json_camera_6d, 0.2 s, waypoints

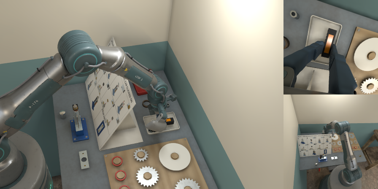R 91 128 1386, 16 64 75, 23 72 -66, 21. Base. Camera 1145, 4 -68 -73
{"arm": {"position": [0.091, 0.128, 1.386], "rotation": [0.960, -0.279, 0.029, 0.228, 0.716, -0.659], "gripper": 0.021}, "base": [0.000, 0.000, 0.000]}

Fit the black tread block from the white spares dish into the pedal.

{"arm": {"position": [0.092, 0.093, 1.347], "rotation": [0.963, -0.267, 0.030, 0.220, 0.720, -0.658], "gripper": 0.012}, "base": [0.000, 0.000, 0.000]}
